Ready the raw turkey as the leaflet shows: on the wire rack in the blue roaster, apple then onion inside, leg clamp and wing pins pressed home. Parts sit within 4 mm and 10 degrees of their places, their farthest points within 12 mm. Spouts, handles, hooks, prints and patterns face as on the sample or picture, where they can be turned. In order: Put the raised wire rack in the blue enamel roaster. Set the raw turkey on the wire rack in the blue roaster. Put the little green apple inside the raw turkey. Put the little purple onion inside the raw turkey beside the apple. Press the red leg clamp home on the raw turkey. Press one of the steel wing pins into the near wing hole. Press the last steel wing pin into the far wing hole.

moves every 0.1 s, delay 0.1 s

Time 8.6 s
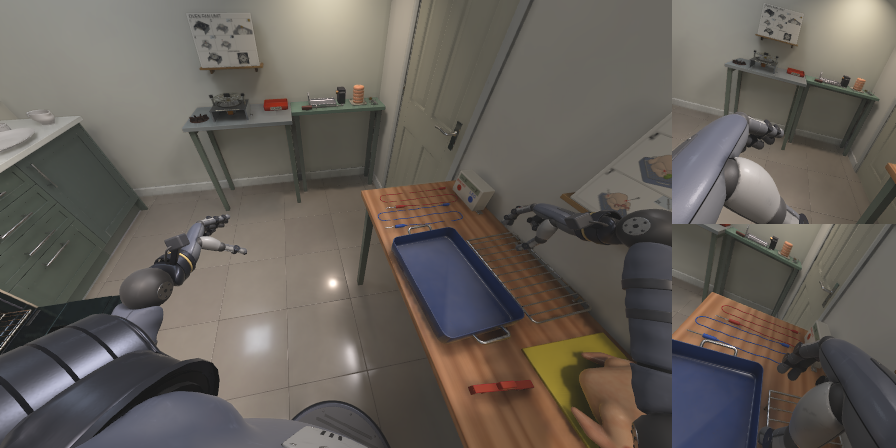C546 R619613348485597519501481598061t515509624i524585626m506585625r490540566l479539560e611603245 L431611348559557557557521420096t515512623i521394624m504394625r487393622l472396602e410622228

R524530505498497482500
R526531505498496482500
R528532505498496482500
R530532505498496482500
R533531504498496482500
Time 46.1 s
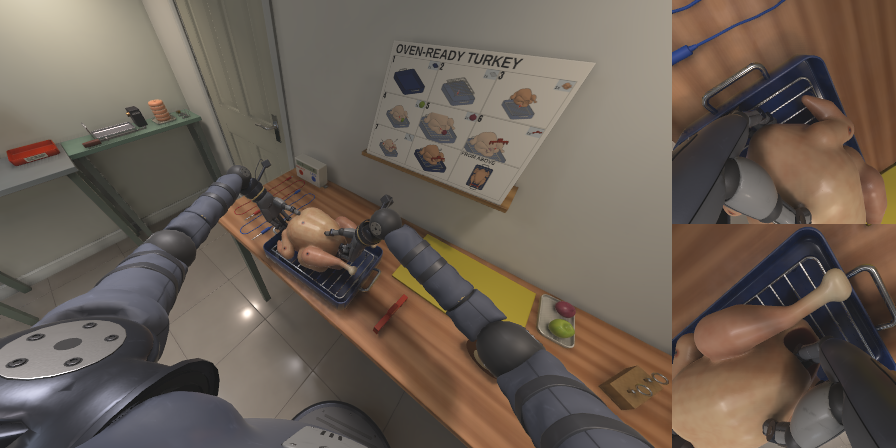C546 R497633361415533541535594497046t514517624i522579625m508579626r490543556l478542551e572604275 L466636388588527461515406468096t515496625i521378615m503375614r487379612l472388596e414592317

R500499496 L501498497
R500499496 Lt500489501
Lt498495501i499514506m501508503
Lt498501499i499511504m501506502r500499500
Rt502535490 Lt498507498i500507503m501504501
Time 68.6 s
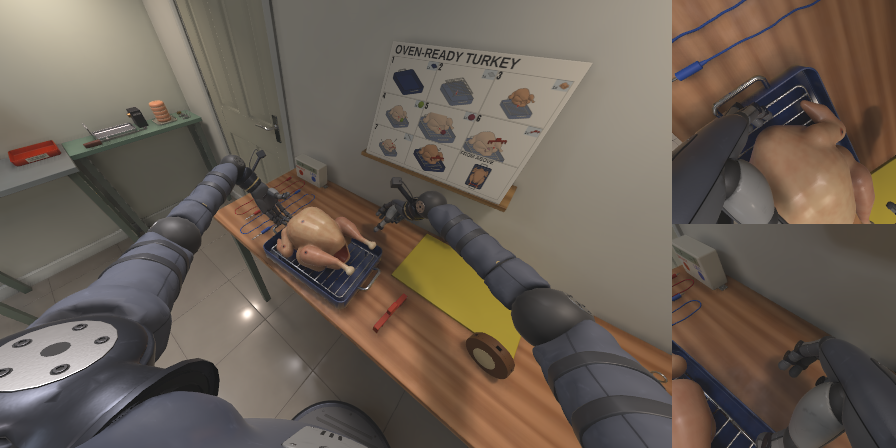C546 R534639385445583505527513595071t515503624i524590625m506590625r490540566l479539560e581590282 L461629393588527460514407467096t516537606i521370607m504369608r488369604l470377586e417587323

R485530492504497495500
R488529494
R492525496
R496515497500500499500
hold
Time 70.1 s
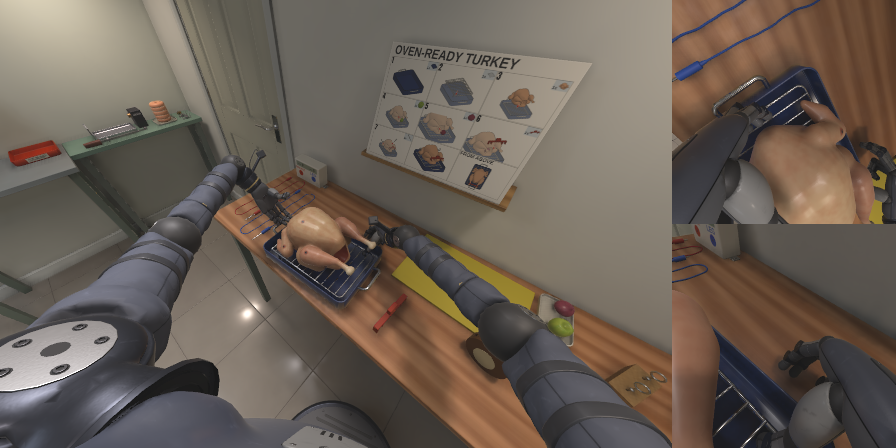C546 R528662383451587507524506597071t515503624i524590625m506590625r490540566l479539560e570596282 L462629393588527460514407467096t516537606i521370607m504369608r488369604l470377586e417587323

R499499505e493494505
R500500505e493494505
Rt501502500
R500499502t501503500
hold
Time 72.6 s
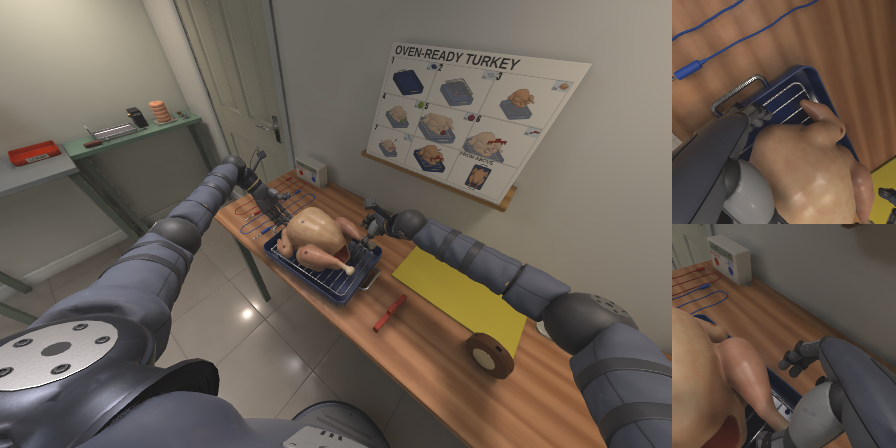C546 R522636370451587508525505597071t515504624i524590625m506590625r490540566l479539560e591586280 L462629393588527460514407467096t516537606i521370607m504369608r488369604l470377586e417587323

R503499503 L503499497
R504500502 L503499497
R504500501 L503500498
R505500501 L502500498
L502500498
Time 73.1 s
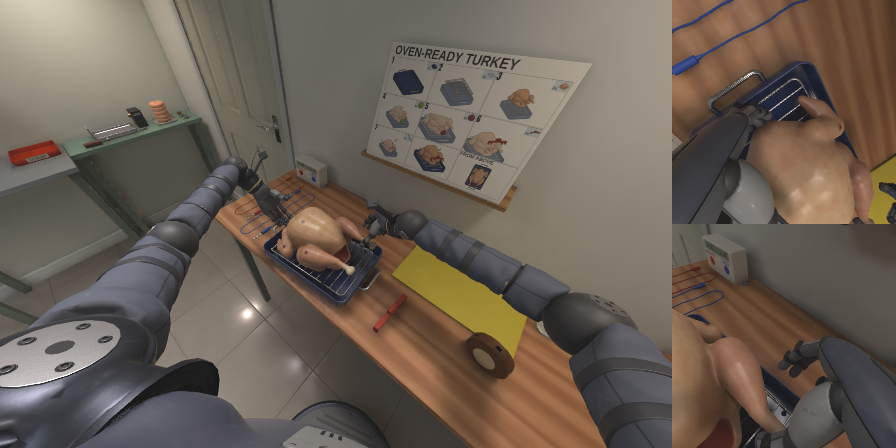C546 R524636371451587508526505596072t517503624i524590625m506590625r490540566l479539560e591586280 L464629391588527460514407467096t516537606i521370607m504369608r488369604l470377586e416589322

Rt498501501
R502499500t497501501 L502500500
hold
R501500500t497502500 Lm500501501
R502500501t497503500 L502500499
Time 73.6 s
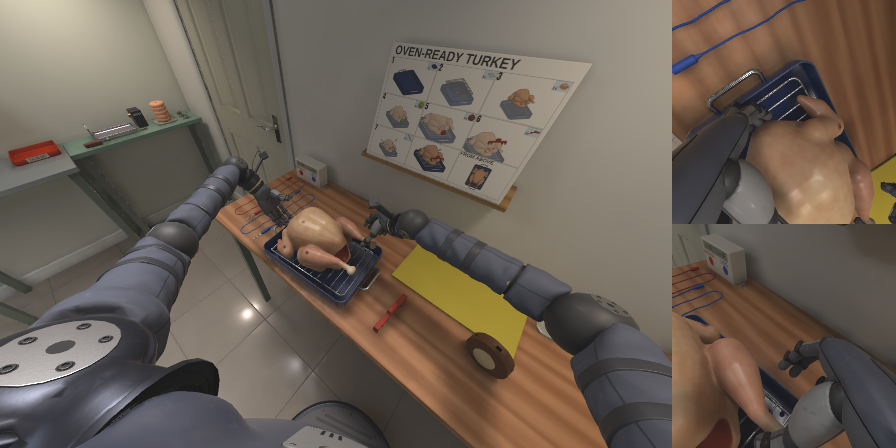C546 R524636371451587508526505596072t516502625i524590625m506590625r490540566l479539560e592585280 L464629391587528460514407467096t516537606i521370607m504369607r488369604l470377586e416589322

R503500501
R504500501t496503499 L502499498
R504500501 L503499498m500502502
Rt496503499 L503500499
R503500501
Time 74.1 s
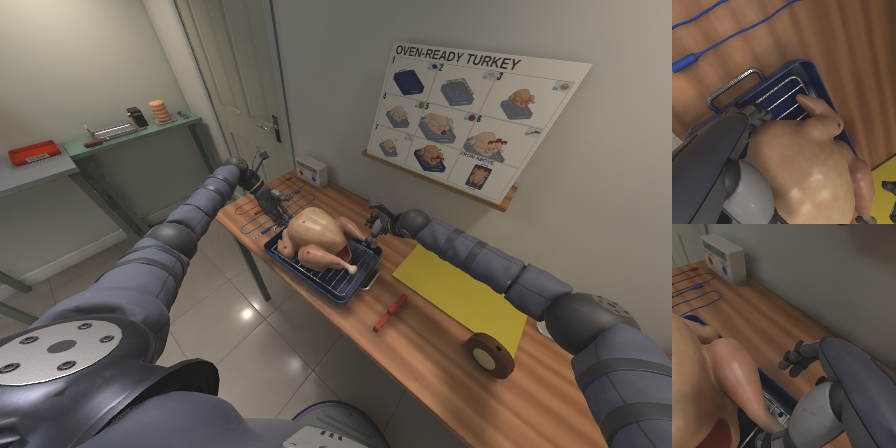C546 R525636372451587508526505596072t515503624i524590625m506590625r490540566l479539560e592585280 L465629391588528460515407467096t516537606i521370607m504368608r488369604l470377586e416589321

Rt497503500 Lm500503502
R502500500
hold
hold
R497498495t499503500i499495500m500496500 L495500504
R494495491t500505501i499497501m500498500 L489498509m501503501
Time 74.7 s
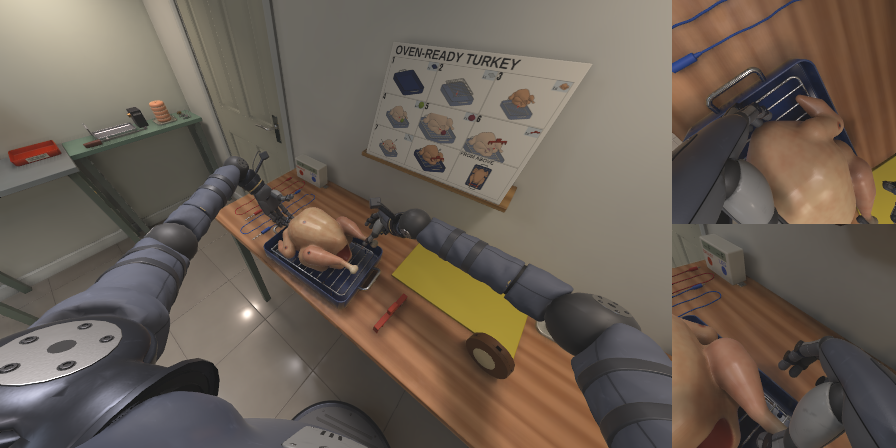C546 R525636372451587509526505596070t514504624i524590625m506590625r490540566l479539560e592585280 L464629391587528460515407467096t516537606i521370607m503369608r487369604l470377586e416588322

R493485492t502509500i499495500m500496499r500500498l500500498 L485490508499499500500m501501500
R497475494500499501500t502513500i500494500m500495499r500500497 L484481503m500499499
R507468492503500503500t501500500i500499500m500498500r500500501l500500501e518488494 L481469496500498500500m500498499e478490494
R518467488505501505500l500500501 L480461491502496499500e466492485
R530474483509502509500t500493500r500500502 L482468487507494496500
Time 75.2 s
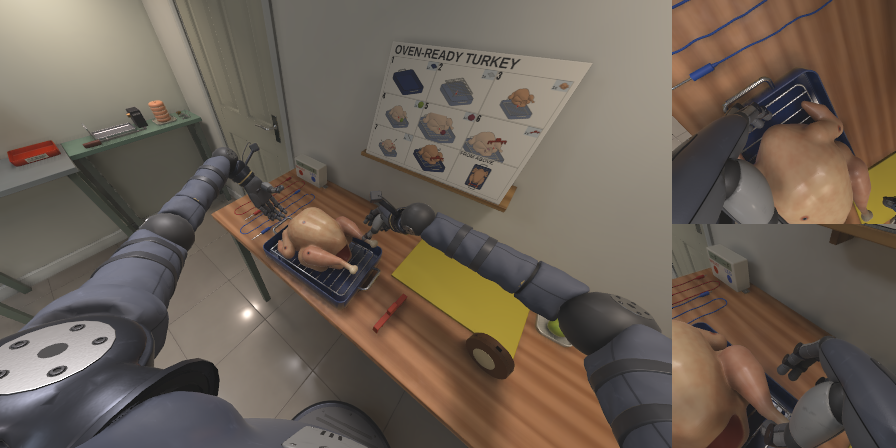C546 R526624367449585511526503596055t515514624i523583626m506585625r490540565l479539559e600581276 L455619392589527462515406468096t516537606i521370607m504370609r488369604l470377586e409583320

R540483478511504511500 L485478485512493494500
R545489475512506512500 L486485484515492495500
R545491473511507513500 L486489484516492496500
R545494471510509512500e528514444 L486492484516492498500
R544496471509510511500 L487494484516492500500
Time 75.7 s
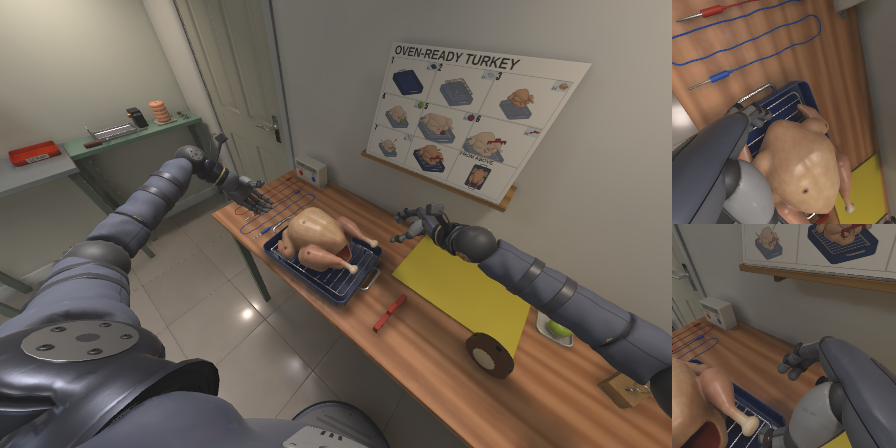C546 R548615355435568534537490592061t515508624i523585626m506585625r490540566l479539559e619589248 L447609385595527482514416447096t516537606i521370607m504370608r488369604l470377586e385583299

R538499473507510509500 L490497486514493502500
R532501476505510507500 L492500488511494504500e475467474
R530502479503509506500 L494502490510495504500e480464480
R527502480503509506500 L495503491509495505500e487477483
R525503481502509505500 L496504491507495505500e492496483
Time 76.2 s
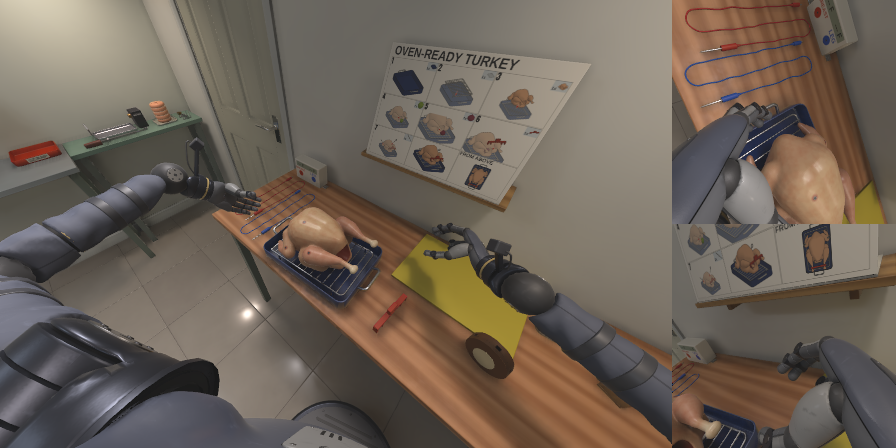C546 R567614342434554553555487582061t515508624i523585626m506585625r490540566l479539559e624595224 L442608379594535501526433431096t516537606i521370607m504370608r488369604l470377586e373569285

R524503481502509504500 L496503490507496505500e495511481
R527504478502511505500 L494504487509494507500e496521474
R533507472502514506500 L493504484510492509500
R537509467501516506500 L494503482511491510500
R538511467500518505500e492502458 L495502481511491511500
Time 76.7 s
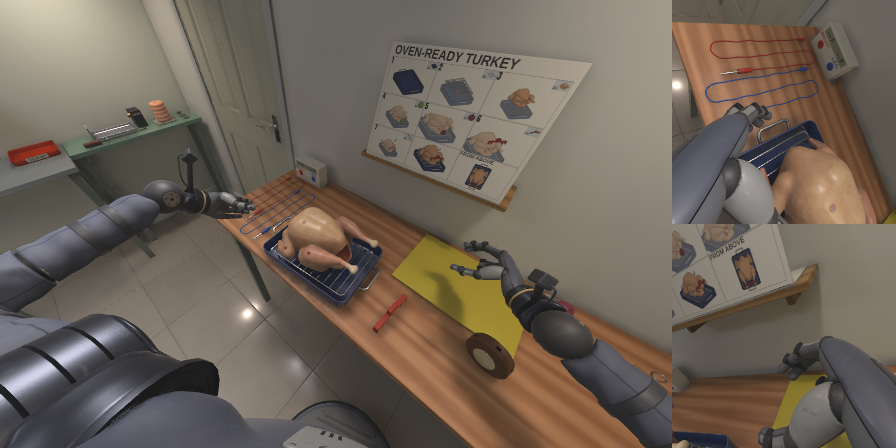C546 R584616329443545569573491567061t515508624i523585626m506585625r490540566l479539559e622597202 L439610373587546519543450425096t516537606i521370607m504370608r488369604l470377586e371578271

R537513469500518504500e491501463 L495502480510490511500
R536514471499518503500 L496502480510489511500
R535515472498518503500 L496501480509488510500
R534516472498518503500 L496499479508488510500
R534517473498519502500e487504478 L497497481507489508500
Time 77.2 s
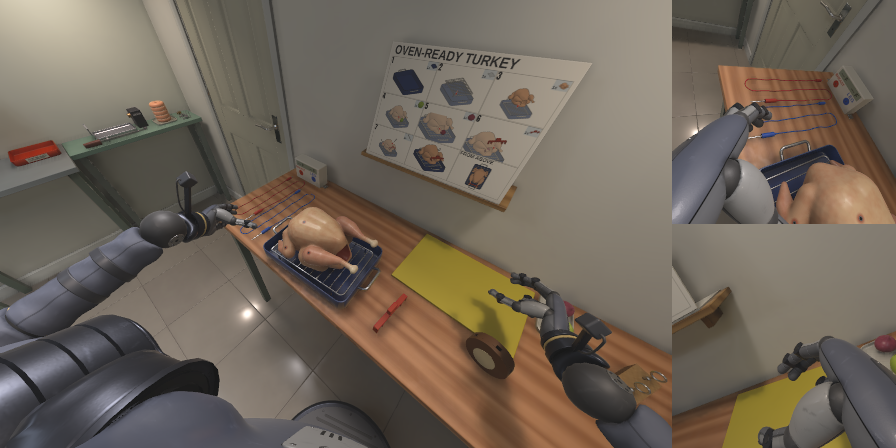C546 R605623313466544583592497539061t515508624i523585626m506585625r490540566l479539559e616598184 L436611363570556545566475429096t516537606i521370607m504370608r488369604l470377586e375592256

R534518475497519502500 L498497486506491506500
R534518477496518501500 L499499492503494504500
R534519478496518501500e479516487 L500500498501498502500
R534520478495518500500 L500501500
R533521479494518500500
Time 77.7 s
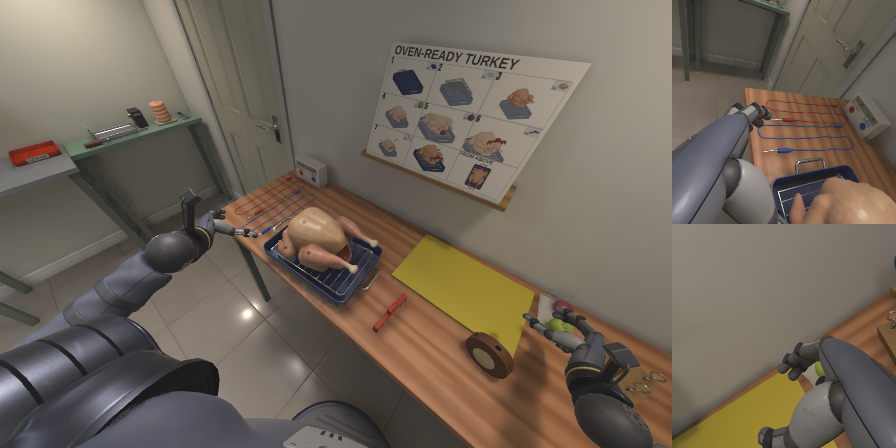C546 R625633299495548587600501505061t515508624i523585626m506585625r490540566l479539559e608603176 L435610358559557557576486436096t516537606i521370607m504370608r488369604l470377586e378598251

R534521481494518500500
R536521482494518499500e493512505
R536523487494517499500e496512511
R535525493494515499500e496515518
R528523503495511499500e496516522
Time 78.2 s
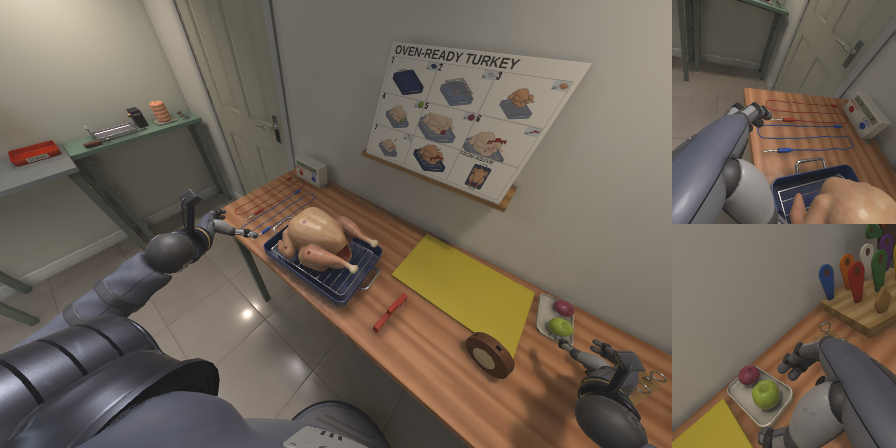C546 R645646289523558578596499473061t515508624i523585626m506585625r490540566l479539559e604610181 L435610358559557557576486436096t516537606i521370607m504370608r488369604l470377586e378597251

R516519513e497515523
R507512514e498509517
hold
hold
R499500499
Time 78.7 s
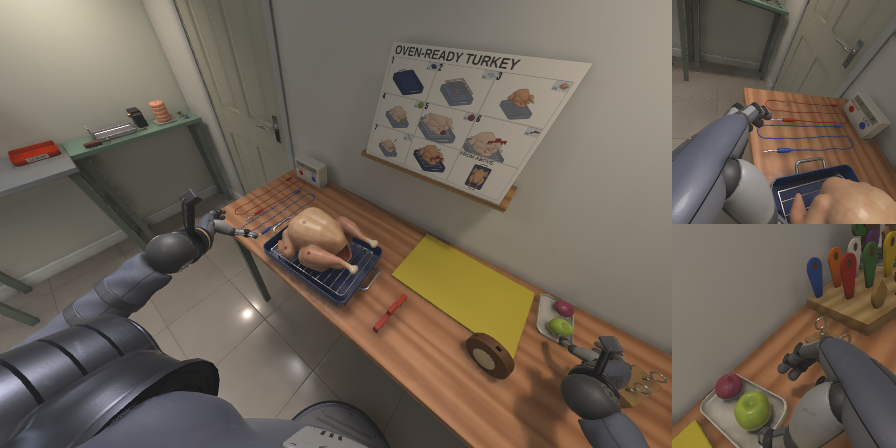C546 R652653293529560575594497466061t515508624i523585626m506585625r490540566l479539559e603614188 L435611358559558557576486436096t516537606i521370607m504370608r488369604l470377586e378597251

hold
hold
L500500501
L500500501
R500500500
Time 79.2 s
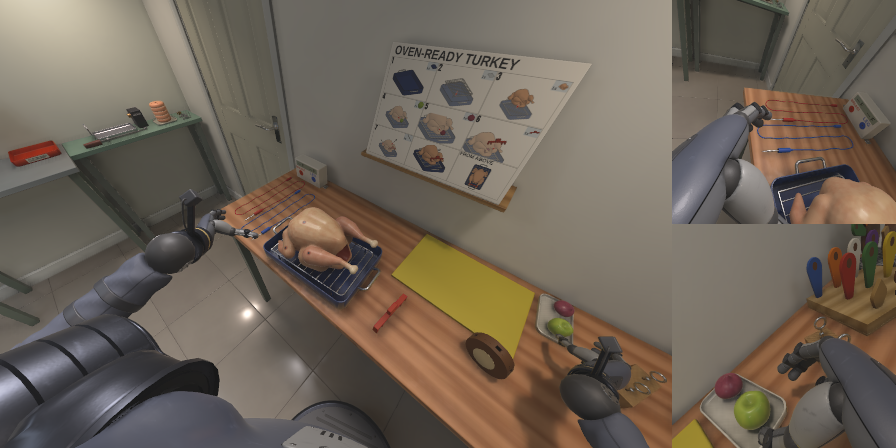C546 R652653293529560575594497466061t515508624i523585626m506585625r490540566l479539559e603614188 L435611358559557557576486436096t516537606i521370607m504370608r488369604l470377586e378597251

hold
hold
R502507509
R504513517
R505514518
R505512516
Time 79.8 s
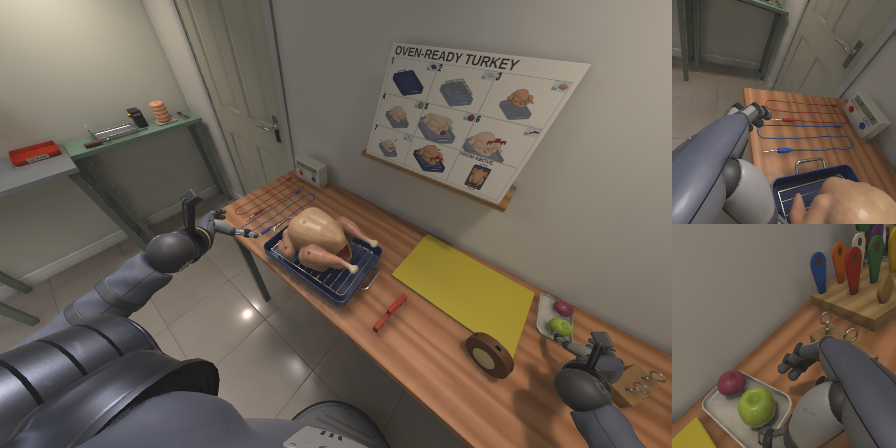C546 R653657298529560575594497466061t515508624i523585626m506585625r490540566l479539559e601617194 L435611358559557557576486436096t516537606i521370607m504370608r488369604l470377586e378598252

R505510513 L500500500
R504509511
R502505506
hold
R500500500
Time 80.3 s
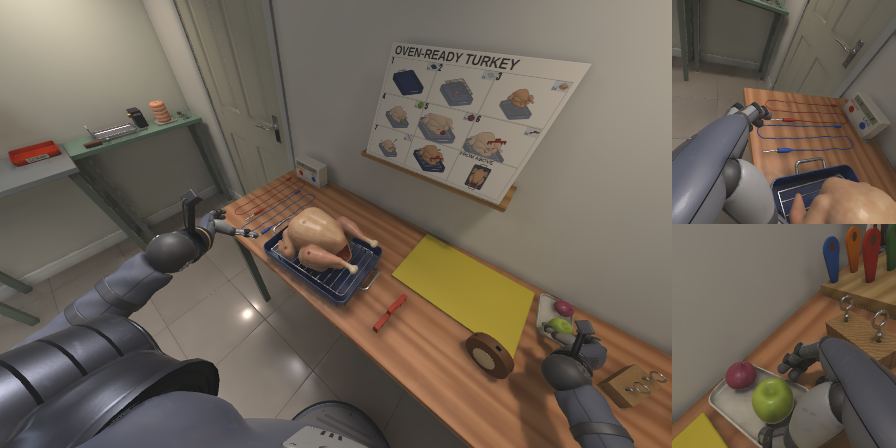C546 R655662304528560575594497466061t515508624i523585626m506585625r490540566l479539559e600620200 L435611358559557557576486436096t516537606i521370607m504370608r488369604l470377586e378598251

hold
Rt500505500i500497500m500496500
Ri500496500m500495500
Rt500506500
Rt500504500i500496500m500495500
Rt500504500i500495500m500495500
